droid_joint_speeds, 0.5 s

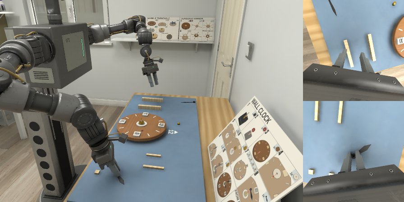R joints 91 72 -120 116 -43 -19 -73, 452 -429 27, 33 11 -94, 32 -95 0, 14. L joints 104 42 -114 122 -60 -12 -41, 508 235 141, 28 -16 -95, -47 -88 0, 41. Torso joints 754. Camera 655 -991 566, -12 91 -40, 99 13 0

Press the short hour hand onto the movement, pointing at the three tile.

[0.11, -0.08, 0.05, 0.15, -0.21, -0.07, 0.35, 1.00, -0.01, -0.08, 0.00, 0.02, -0.09, -0.09, 0.42, 0.63, 0.000]
